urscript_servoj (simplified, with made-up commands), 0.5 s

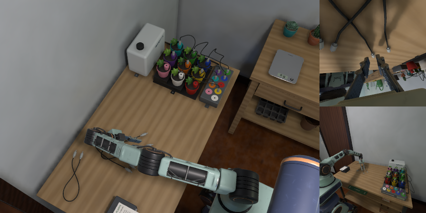R joints -16 80 -30 47 1 92 -41, 549 -76 56, -53 -47 -71, 66 -75 1, 24. Torso joints 399. Base. Camera 179 416 1511, 22 -44 -87, -89 -46 0
servoj([-0.2789, 1.3977, -0.5150, 0.8119, 0.0255, 1.6043, -0.7094])
rq_move(210)
set_torso([0.399])
set_base([0.000, 0.000, 0.0000])

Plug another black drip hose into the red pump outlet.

servoj([-0.2978, 1.3895, -0.5514, 0.9607, 0.0560, 1.4813, -0.7369])
set_torso([0.400])
